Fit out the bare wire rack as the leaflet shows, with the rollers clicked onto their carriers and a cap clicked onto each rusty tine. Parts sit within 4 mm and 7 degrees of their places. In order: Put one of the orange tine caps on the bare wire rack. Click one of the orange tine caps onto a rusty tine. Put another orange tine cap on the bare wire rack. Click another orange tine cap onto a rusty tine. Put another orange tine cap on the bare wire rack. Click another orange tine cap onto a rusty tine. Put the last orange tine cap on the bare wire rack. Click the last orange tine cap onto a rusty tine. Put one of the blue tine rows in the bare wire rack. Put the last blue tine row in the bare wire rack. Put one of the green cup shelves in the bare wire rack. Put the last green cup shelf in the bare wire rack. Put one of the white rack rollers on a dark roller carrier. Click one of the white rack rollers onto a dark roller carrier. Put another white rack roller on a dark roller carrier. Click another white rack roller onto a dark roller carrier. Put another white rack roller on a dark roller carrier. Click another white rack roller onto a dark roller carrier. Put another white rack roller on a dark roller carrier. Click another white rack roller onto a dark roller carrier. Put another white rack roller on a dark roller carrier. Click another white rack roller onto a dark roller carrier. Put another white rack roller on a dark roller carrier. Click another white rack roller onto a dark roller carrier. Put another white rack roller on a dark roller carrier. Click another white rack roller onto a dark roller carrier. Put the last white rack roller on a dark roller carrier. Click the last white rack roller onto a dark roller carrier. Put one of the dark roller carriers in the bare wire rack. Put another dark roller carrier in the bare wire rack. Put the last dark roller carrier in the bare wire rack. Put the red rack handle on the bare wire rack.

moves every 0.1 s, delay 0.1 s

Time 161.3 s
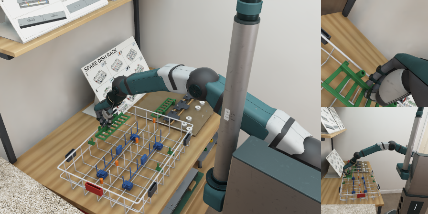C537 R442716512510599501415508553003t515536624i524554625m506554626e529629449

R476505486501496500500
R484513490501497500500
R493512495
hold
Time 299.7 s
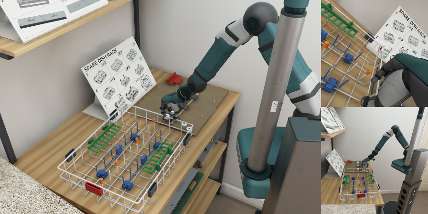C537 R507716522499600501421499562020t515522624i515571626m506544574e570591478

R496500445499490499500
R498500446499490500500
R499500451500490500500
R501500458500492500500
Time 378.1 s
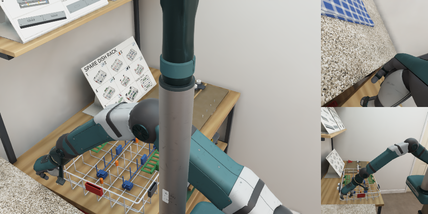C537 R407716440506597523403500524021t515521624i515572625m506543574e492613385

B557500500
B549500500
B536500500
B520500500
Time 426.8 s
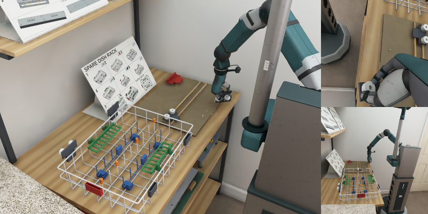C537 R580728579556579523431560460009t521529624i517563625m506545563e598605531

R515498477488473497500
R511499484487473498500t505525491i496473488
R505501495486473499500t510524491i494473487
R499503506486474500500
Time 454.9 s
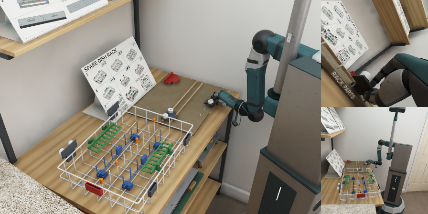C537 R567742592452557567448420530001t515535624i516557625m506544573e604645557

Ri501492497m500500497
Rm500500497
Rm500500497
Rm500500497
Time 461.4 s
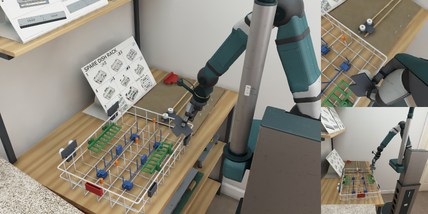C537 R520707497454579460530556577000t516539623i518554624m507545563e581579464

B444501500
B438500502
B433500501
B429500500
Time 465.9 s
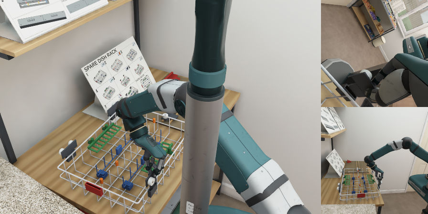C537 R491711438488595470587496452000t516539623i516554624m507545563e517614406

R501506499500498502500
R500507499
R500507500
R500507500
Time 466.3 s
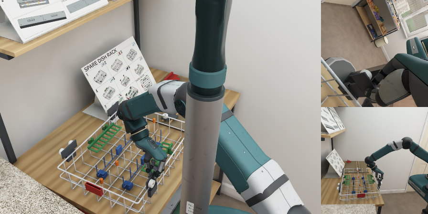C537 R491714438486594470589498454000t516539623i516554624m507545563e517614406

R500508500
R500508499
R500508499
R500508500
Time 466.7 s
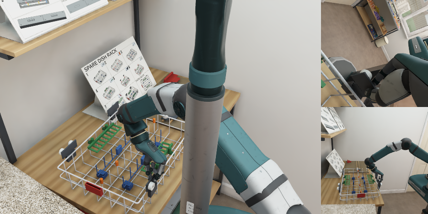C537 R491717438486594469589498454000t516539623i516554624m507545563e517616407

R500508500
R500506500
hold
hold
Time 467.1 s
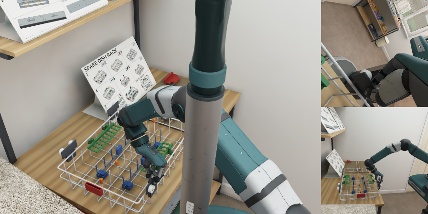C537 R490720438486594470589498454000t516539623i516554624m507545563e516618408

hold
Rt501504499i501495498
Rt499500500i500499500
Rt500498500i500502500
Rt500496500i499504500
hold
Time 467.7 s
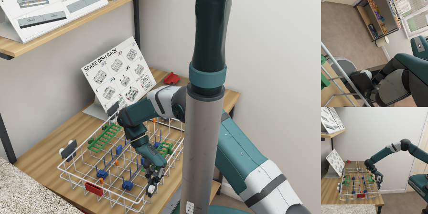C537 R490720438486594470589498454000t516537623i516555624m507545563e516618408

Rm500500501
Rt500497501i500504501m500501503
Ri499504501m500499506
Rt499497501i499504501m500498508
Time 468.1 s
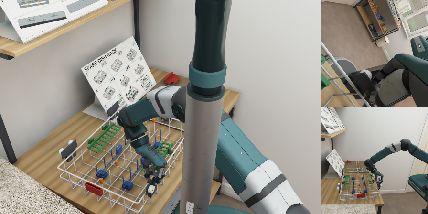C537 R490720438486594470589498454005t516533624i516560625m507546565e516618408

hold
Rm499501503
Rm499500502
Rm500500502
R500495500t500490500i500509500m500500502
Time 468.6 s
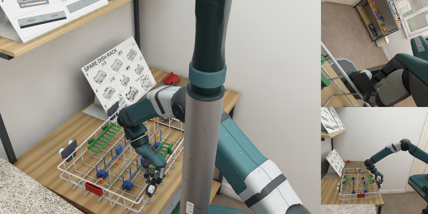C537 R490720438486594470589498454007t515531624i515563625m506544572e516618408

R500488500m500500502
R501480499i500508500
R501476499t500497500
R495477499500496504500
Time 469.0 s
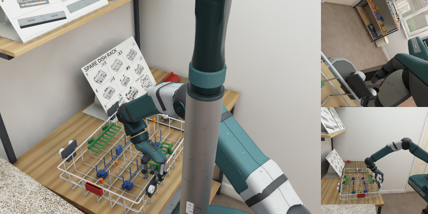C537 R490715438486594470589498454021t515522624i515572625m506544574e517615407

R486483498501490509500
R477490496501484514500
R472495495502479517500
R469499494502477518500
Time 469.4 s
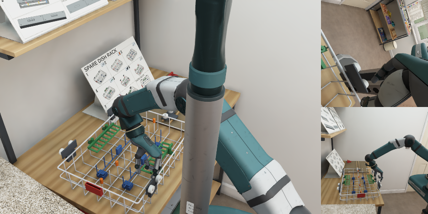C537 R483708436478592468594512469022t515521625i515572626m506544574e517609402

R469500494502476518500
R469500493503476517500
R469500492503476517500
R470500491504475516500
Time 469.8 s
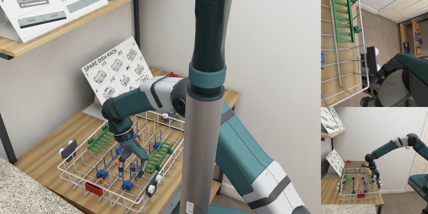C537 R470708433468586461593536503022t515521625i515572626m506544574e515605397

R470500490504475515500
R470500489504475514500
R469500488505474514500
R469500486505474514500
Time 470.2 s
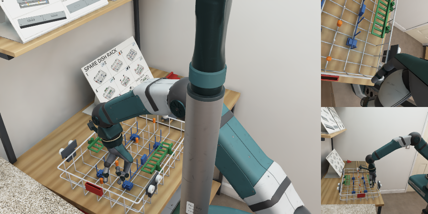C537 R457708428466581453577553536022t515521625i515572626m506544574e513603392

R469500485506474513500
R470500485506475512500
R471500484506475511500
R474499485506477510500
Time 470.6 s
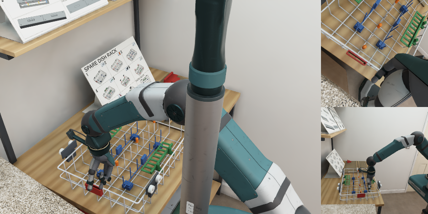C537 R444708422470580447547560564022t515521625i515572626m506544574e511601387

R477499486506480509500
R484499490504487506500
R493500495502494503500
hold
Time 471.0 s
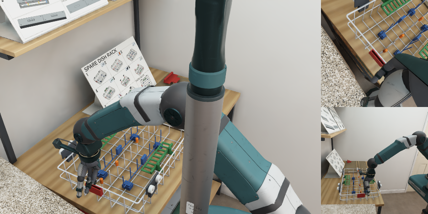C537 R436708417475581446524559577022t515521625i515572626m506544574e509601383

hold
hold
B501500500
B506500499
B514500497
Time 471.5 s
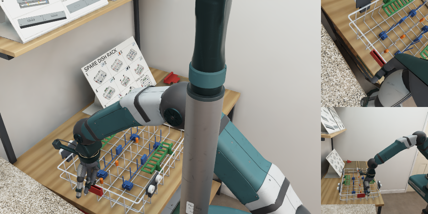C537 R436708417475581446523559578022t515521625i515572626m506544574e509601383

B522500495
B529500493
B536500492
R500499500 B543500491
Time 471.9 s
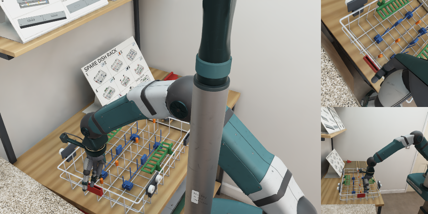C537 R441708426475581447524559577022t515521625i515572626m506544574e513601390

B550499489
B555499487
B560499487
B564499488
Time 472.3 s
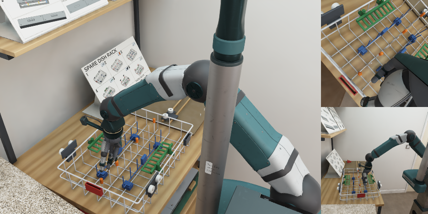C537 R452708447473581447526559576022t515521625i515572626m506544574e524601409

B568499486
B572499485
B575499485
B576499484
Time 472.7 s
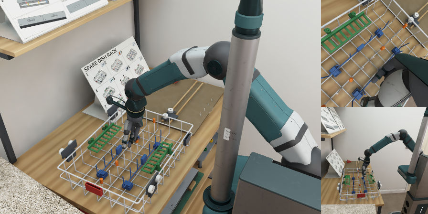C537 R469708475471581449529559575022t515521625i515572626m506544574e539601435

B576499484
B577499484
B576499484
B575499484
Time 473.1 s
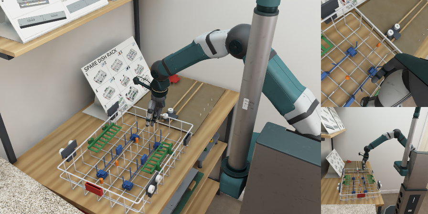C537 R490708507469581450533559574022t515521625i515572626m506544574e558601464

B572499484
B568499485
R500500499 B565499486
B560499488
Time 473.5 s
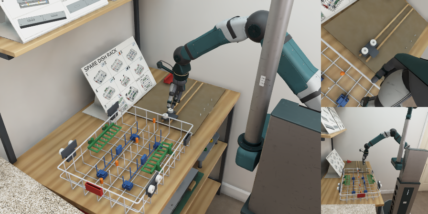C537 R512708537466581451536559572022t515521625i515572626m506544574e577601490

B556499489
B549499490
B544500492
B537500493
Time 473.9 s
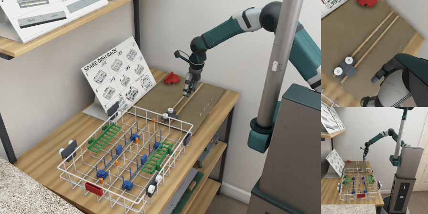C537 R529708559464581453539559571022t515521625i515572626m506544574e593601510

B530500494
B522500494
B514500497
B507500498
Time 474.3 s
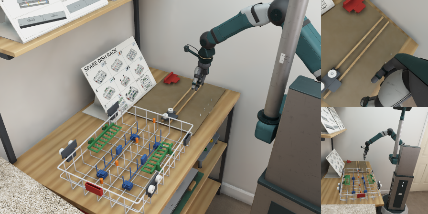C537 R539708571464580453540559570022t515521625i515572626m506544574e602601521

hold
hold
hold
hold
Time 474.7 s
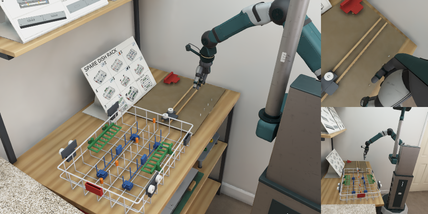C537 R540708572464581453540559570022t515521625i515572626m506544574e604601522

R493506501503493503500
R485512502507485505500
R479516502510480506500
R477518502512478507500
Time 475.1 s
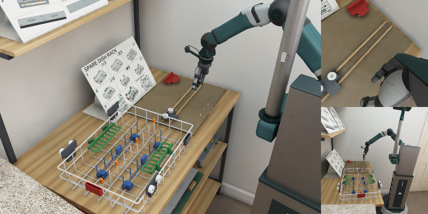C537 R538711573466581453531557576022t515521625i515572626m506544574e602602523

R476518501513477507500
R475519501514476507500
R474519501515477506500
R475519500515477506500
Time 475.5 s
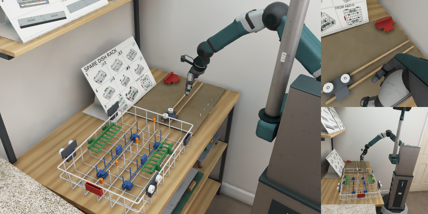C537 R528718574473586458499544590022t515521625i515572626m506544574e598606523

R475518499516477505500
R475518498517478505500
R475519498517479505500
R476518498516480504500
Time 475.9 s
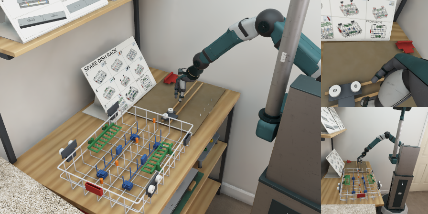C537 R518726574479593469466522591022t515521625i515572626m506544574e593613523

R480515498515483503500
R484512498512487503500
R490507498507493502500
R496502499503497501500
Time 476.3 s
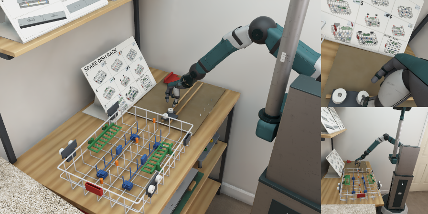C537 R510733574481597484444503583022t515521625i515572626m506544574e588619523

hold
hold
R504508498
R507517496500501501500
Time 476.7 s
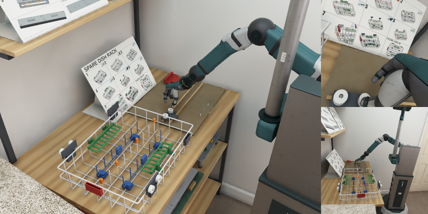C537 R509733574481597486442500581022t515521625i515572626m506544574e588620523

R506522496
R503520498
R501513499
hold
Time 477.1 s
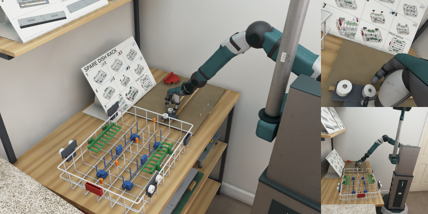C537 R511740573480597486443500582022t515521625i515572626m506544574e586624524

hold
Rt500507500i500495500
hold
Ri500494500
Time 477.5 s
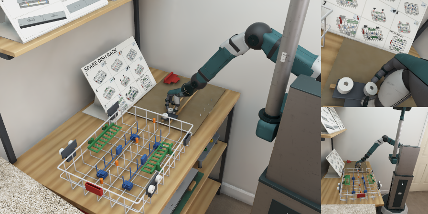C537 R511742573480597486443500582018t515523625i515570626m506544574e586625524

R500501500t500506500i500499500
Rt500505500
Rt500505500
Rt500506500
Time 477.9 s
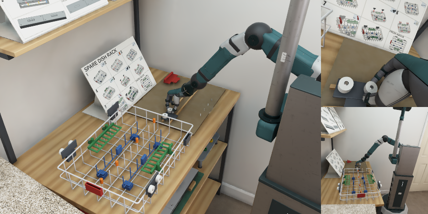C537 R511742573480597486443500582012t516530625i515569626m506544574e586625524

Rt500506500
Rt500506498i501493498
Rt501515494i502482495m500500497
Rt502524490i504472491
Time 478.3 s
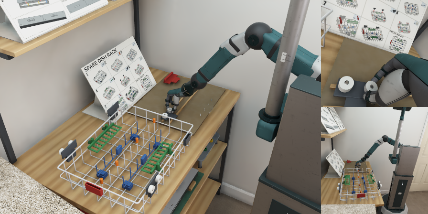C537 R511742572480597486443500582009t516532625i516569625m506544574e586624524

Rt502527488i504471489m500500497
Rt502520493i503478493m500500497
Rt501513496i502486496m500500497
Rt501512497i502487497m500500497
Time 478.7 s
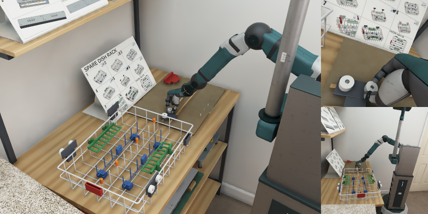C537 R511742573480597486443500582007t516533624i515567625m506544570e586625524

Rt501515495i502484495m500500497
Rt501518493i502481494m500500497
R501498500t501522491i503477492m500500497
R501486500501498498500t501521492i503479493m500500497
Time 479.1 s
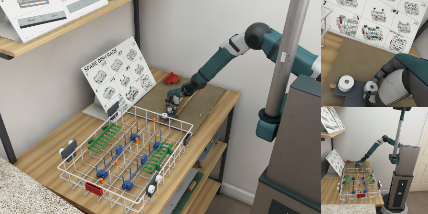C537 R511742573480597486443500582008t516533624i515567625m506544567e586625524

R502475500502495495500t500513496i502487496m500500497
R505477499504488489500i503486496m500501498
R508490498505481484500t500512497i502487497
R509498498505477481500
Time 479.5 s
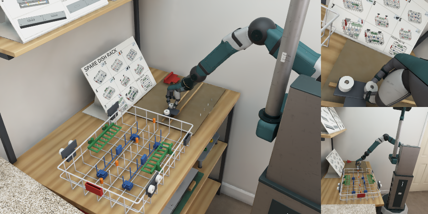C537 R513735572492599488433503574008t515532624i515567625m506544563e588619523

R508499498504475481500t501513496
R509499497504475482500
R510500497503474483500t502516495i503484496
R510501497502473483500t501514495i502486496
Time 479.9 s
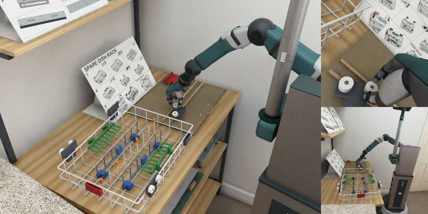C537 R518735572520598497414519548009t515532624i515567625m506545563e588620523

R510501497501473484500t501513496i502487496
R510500497500473485500
R511500496499473486500
R511500496499472486500
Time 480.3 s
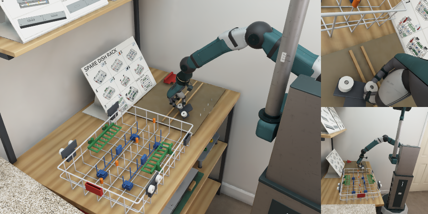C537 R523735571541591510409539513009t516532624i515567625m506545563e586623523

R511501496498472487500
R512501496497472487500t501514495i502486496
R512500497496471488500t501513496i502487497
R512500497495471489500
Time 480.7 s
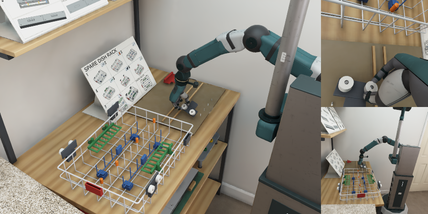C537 R528735570549583526420555476009t516532624i515567625m506545563e585627523

R512501496494471489500
R513500496492472490500t501514496i502486496
R513500496492472490500t500513496i501487496
R514500497491472491500t501514496i502486496
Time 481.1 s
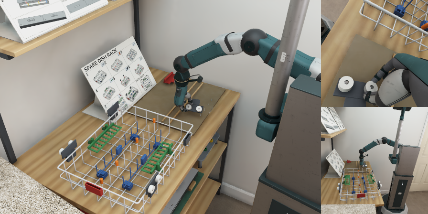C537 R533735569548579539445561443009t516532624i516567625m506545563e583630524

R513499497490472492500t501517494i502483495
R513500497488472493500t501513496i502487497
R513500497487472493500t501514495i502486496
R514499497486473494500t500513496i502487497
